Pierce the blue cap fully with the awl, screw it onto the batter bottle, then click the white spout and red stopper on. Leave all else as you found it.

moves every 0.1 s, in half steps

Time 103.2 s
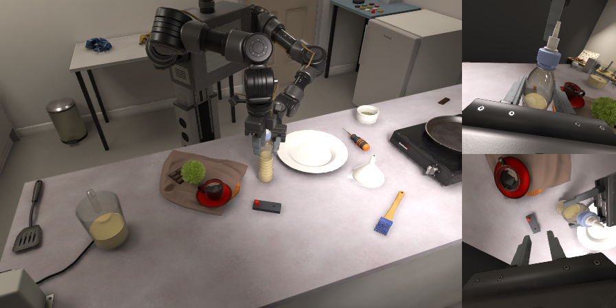C538 R513648440500600500540500592033e457565467 L519663460475509404403500525052e579633569

R487596457
R491600466498500500503e504572472
R494602475e502582472
R495602481e504582476
R496592487e505572483
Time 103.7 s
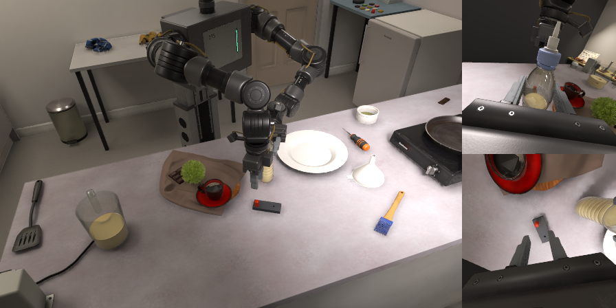C538 R510671432500600500539500592036e459584460 L519663460475509404403500525052e579633569

R499576494e502560488
R500554500e501544492
R500534500
hold
R500504502
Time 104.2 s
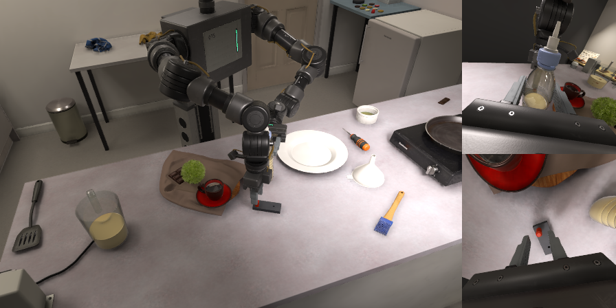C538 R510687430500600500539500592036e459594458 L519663460475509404403500525052e579633569

hold
hold
hold
R500504500
R500512500502500500500
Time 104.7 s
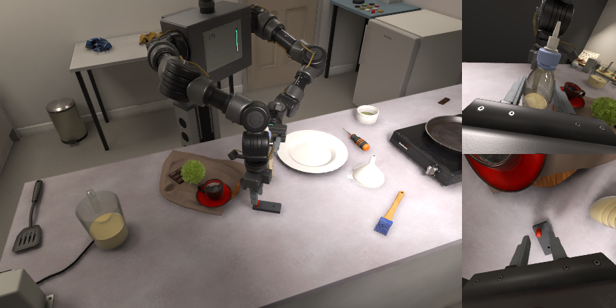C538 R510687431500600500539500592036e459594458 L519663460475509404403500525052e579633569

R498522500
R498528502
R498526502
R500518500
R500510500
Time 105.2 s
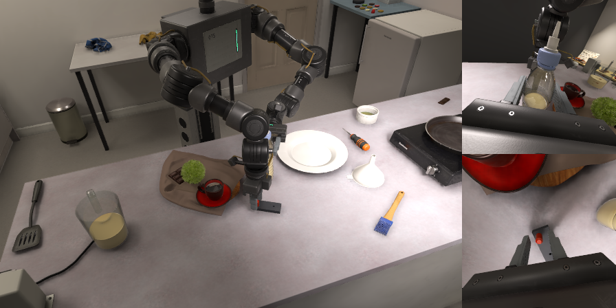C538 R509693431500600501539500592036e460598458 L519663460475509404403500525052e579633569

hold
hold
R500500500500500500464
hold
hold
hold
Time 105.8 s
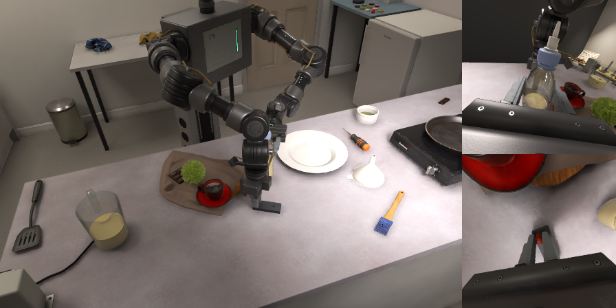C538 R509693431500600501539500592013e460598458 L519663460475509404403500525052e579633569

hold
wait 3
R500488500
R500472500
R500446502
R499424506
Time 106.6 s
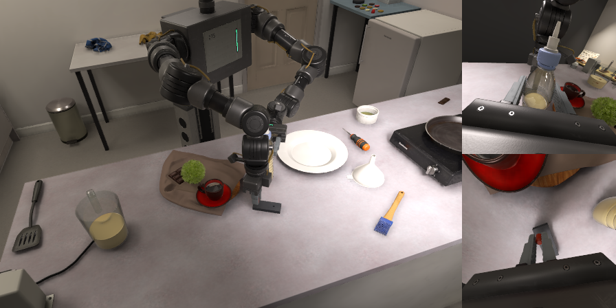C538 R510690430500600500539500592012e459595458 L519663460475509404403500525052e579633569

R500402510
R501392516e490432511
R503386521e489424517
R504388527e492418523
R505388533e494418527
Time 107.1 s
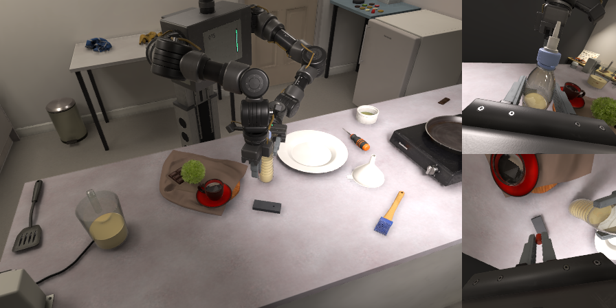C538 R510661435500600500539500592012e456577461 L519663460475509404403500525052e579633569

R506388537e497416534
R507394544e500418538
R512396549e503414547
R517402557e505424547
R521412568e506430550
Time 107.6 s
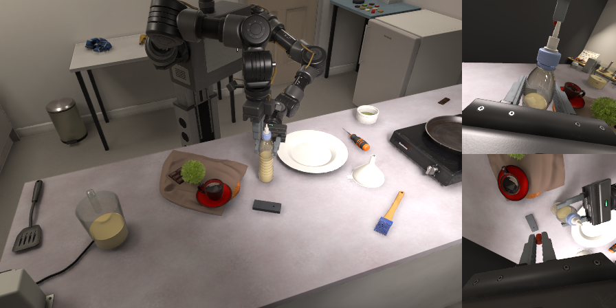C538 R513633446500600500539500592012e455556471 L519663460475509404403500525052e578633569

R529442582e511446544
R537474587e515468531
R533520570
R523552546
R511556520
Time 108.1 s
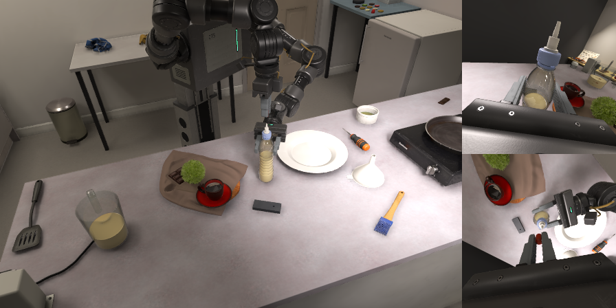C538 R520631465499600500539500592012e459551476 L519663461475509404403500525052e578633569

R503538507
R500518502
R500506502
hold
hold
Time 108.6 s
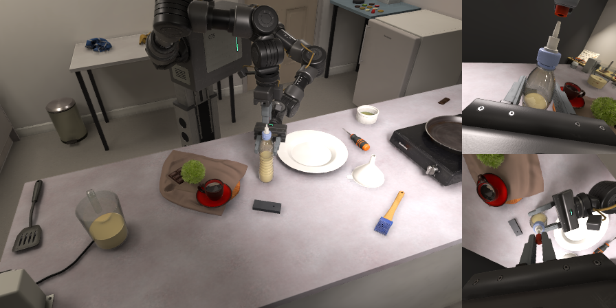C538 R521636465500600501539499592012e459554474 L519663460475509404403500525052e579633569

hold
hold
hold
R498504500
R498510500
R498512500
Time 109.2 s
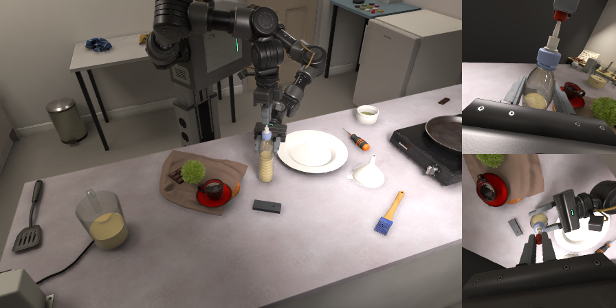C538 R520637465500600500539500592012e459554474 L519663460475509404403500525052e579633569

R500512502
R500508502
hold
hold
R500506500
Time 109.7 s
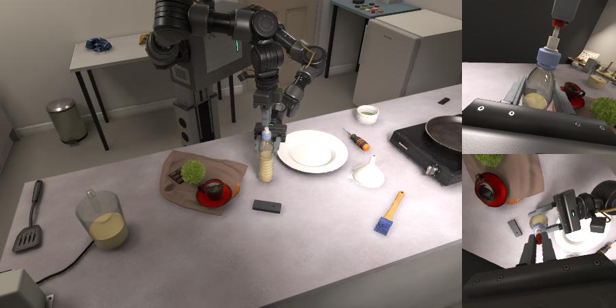C538 R520639465500600501539500592012e459555473 L519663460475509404403500525052e579633569

R500514500
R500518500
R500520500
R500522500
R500528500
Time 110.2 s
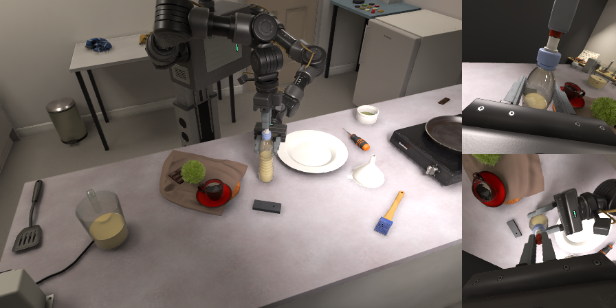C538 R521641466501600500540500592012e460557472 L519663460475509404403500525052e578633569

R498536500
R498540498
hold
hold
hold
R499534496e505510497
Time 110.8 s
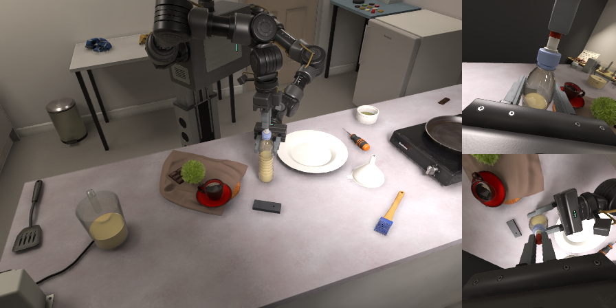C538 R520641466501600499540500592012e460557471 L519663461475509404403500525052e578633569

R499528496
R499518496
R498506498
R500500498
R500494500
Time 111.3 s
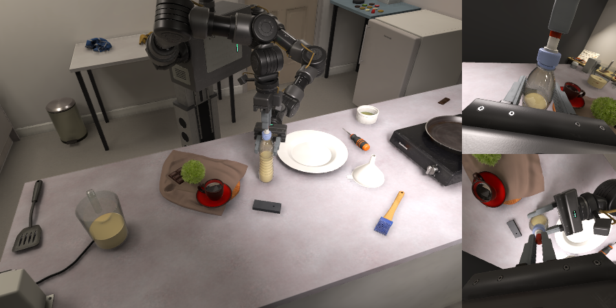C538 R520641465500600500539500592012e460557472 L519663460475509404403500525052e579633569

hold
hold
R500494500
hold
hold
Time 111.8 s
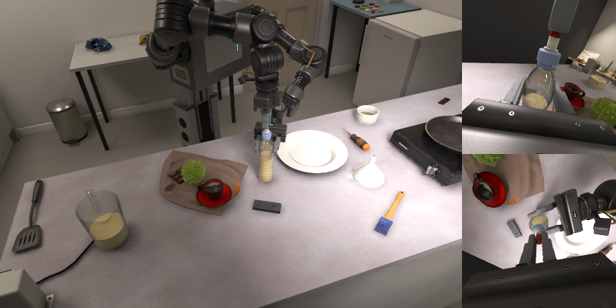C538 R521641465500600501539499592012e460556472 L519663460475509404403500525052e579633569

hold
hold
R500498502
R500502502500500500518 L500504502500500500528
hold
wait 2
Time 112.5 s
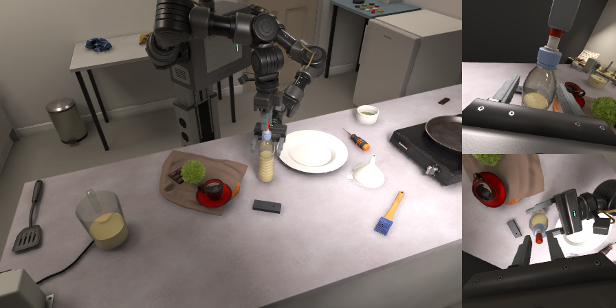C538 R521641465500600501539499592030e460556472 L519664460475509404403500525075e579633569

hold
hold
R500498500500500500503 L500498502
R500490500 L503496509
R500478500500500500515 L505496519500500500507
R500456502 L510492538
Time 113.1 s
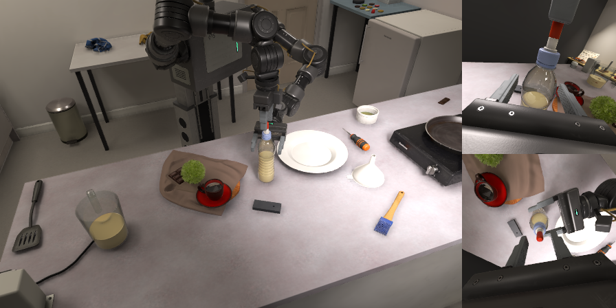C538 R520638465500600501539499592045e460555473 L520663463475509404403499525080e580633570

R500438502500500500511 L515490557500500500514
R500428502 L521486574
R502430502500500500504e499460532 L521484582498500500505e549488546
R500446502 L520486578
R500466502 L516488565
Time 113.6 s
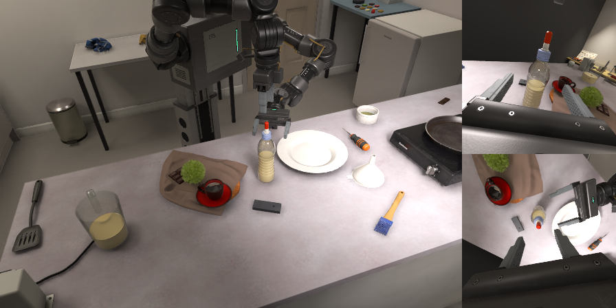C538 R521622466500600501539499592060e459547479 L525660482475508404403500525099e591631581

L511492546
R498496498 L508494528
hold
hold
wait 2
L500500502
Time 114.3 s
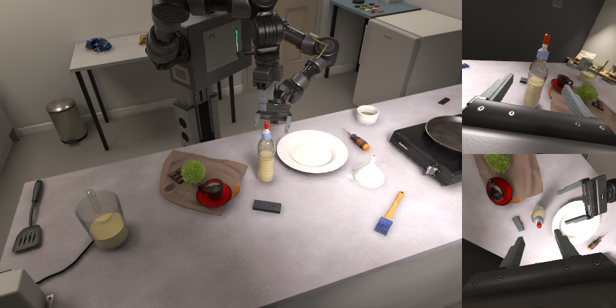C538 R520621465500600501539499592060e459546480 L526658487475508404403500525099e595631586

hold
hold
hold
R500500500
hold
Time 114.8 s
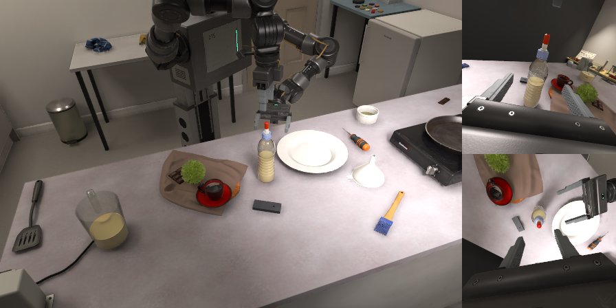C538 R520621465500600501539499592060e459546480 L526658487475508404403500525099e595631586

hold
hold
hold
hold
hold
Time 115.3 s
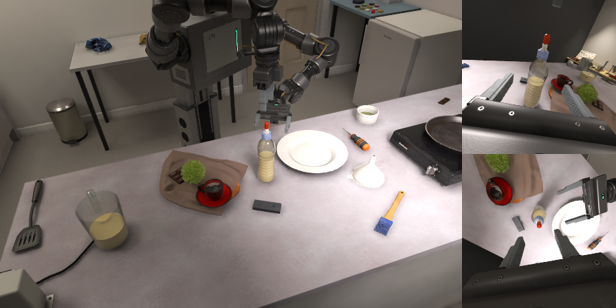C538 R520621465500600501539499592060e459546480 L526659487475508404403500525099e595631586

done
